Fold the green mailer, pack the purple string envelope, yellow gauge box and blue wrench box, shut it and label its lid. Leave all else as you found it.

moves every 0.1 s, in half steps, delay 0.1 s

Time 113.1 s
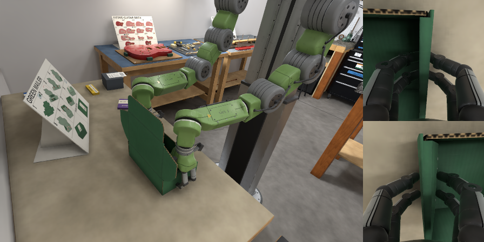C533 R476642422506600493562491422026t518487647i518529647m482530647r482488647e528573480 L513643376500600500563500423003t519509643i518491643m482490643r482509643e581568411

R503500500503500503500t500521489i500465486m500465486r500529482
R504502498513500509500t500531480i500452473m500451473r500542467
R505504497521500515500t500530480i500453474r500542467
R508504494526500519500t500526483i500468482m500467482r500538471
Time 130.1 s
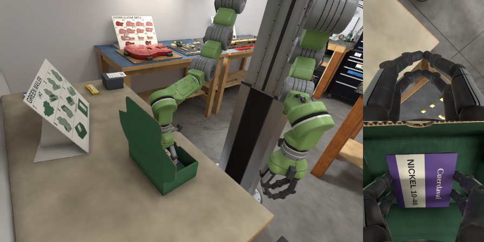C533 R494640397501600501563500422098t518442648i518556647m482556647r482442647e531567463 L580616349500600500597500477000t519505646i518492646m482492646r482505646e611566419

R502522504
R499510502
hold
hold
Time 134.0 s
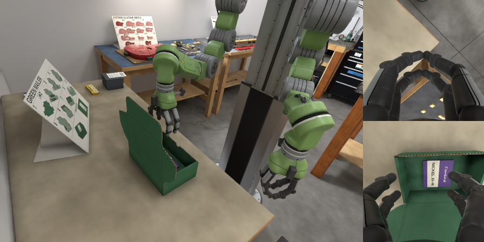C533 R493608415500600500563500422085t518447647i518548647m482550647r482450647e535567475 L580616350500600500597500477000t519505646i518492646m482491646r482504646e611566419

R490468560t500507500i500495500m500489500r500510500
R493480539t500509500i500495500m500496500r500505500
R497492519t500509500m500495500r500504500
Rt500498500i500498500m500498500
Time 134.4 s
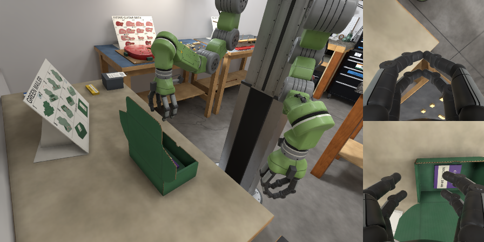C533 R491602426500600500563500422067t518456647i518539647m482540647r482460647e537565483 L580616350500600500597500477000t519505646i518492646m482491646r482504646e611566419

Rt500507499i500484497m500483497r500516497
Rt500503500i500499500m500499500r500501500
Rt500505500m500502500 B501499500
R500498503 B504492502
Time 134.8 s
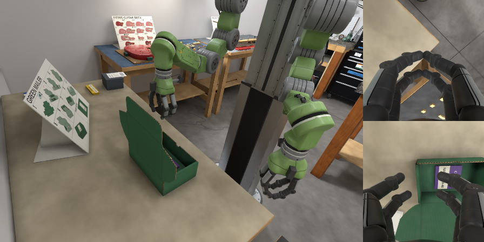C533 R491602426500600501563500422055t518461646i518532646m482532646r482468646e537565483 L580616349500600500597500477000t519505646i518492646m482491646r482504646e611566419

B509480504
Lr500497499 B515467507
B520456509
B524448511
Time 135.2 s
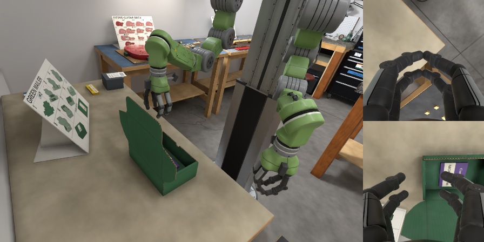C533 R484601429500600501564501423059t518462646i518537647m482537647r482463647e529565486 L574616354500600500598500479000t519505646i518492646m482492646r482505646e605566423

Lr500497498 B526444512
B527443513
B526445512
B523451511
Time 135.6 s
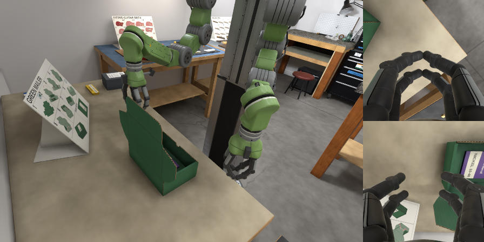C533 R458602439501600500567500426059t518462646i518537647m482537647r482463647e501565498 L552616367501600500599499483000t519505646i518492646m482492646r482505646e579566438

L506500500 B519459509
B514470507
B508482504
hold
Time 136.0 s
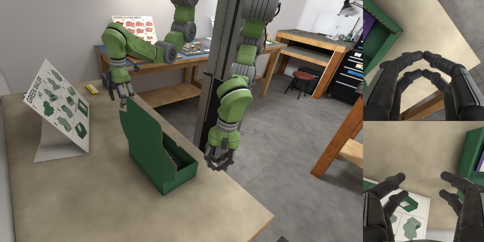C533 R446602444501600500569500427059t518462646i518537647m482537647r482463647e488565503 L540616374501600499599499485000t519505646i518492646m482492646r482505646e567566445

hold
hold
Lr500496499
hold
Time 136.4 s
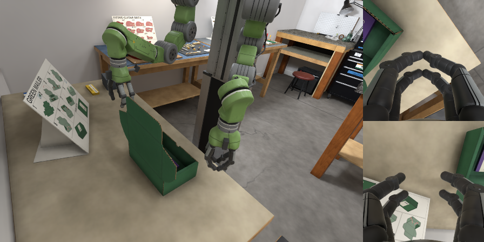C533 R448601443500600501569501427059t518462646i518537647m482537647r482463647e488565503 L542616373500600500599500485000t519505646i518492646m482492646r482505646e567566445

hold
L496498505500500500500
hold
hold
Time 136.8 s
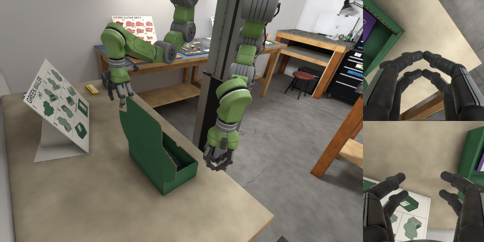C533 R446602443501600501568500427059t518462646i518537647m482537647r482463647e488565503 L541616373500600500599500485000t519505646i518492646m482492646r482504646e567566445

R489502522500492500500
R471508546500482500500
R454514569500474500500
R442516582500470500500
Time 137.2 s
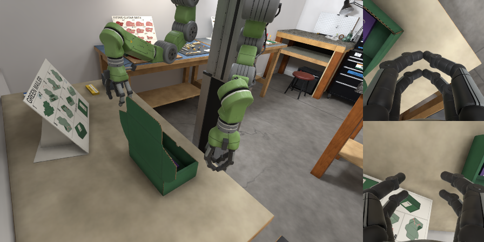C533 R441603451500600501576500435059t518462646i518537647m482537647r482463647e488565507 L542616373500600500599500485000t519505646i518492646m482492646r482505646e567566445

R439518590500468500500
R440518588500466500500
R441518587499466502500
R441520587500468503500
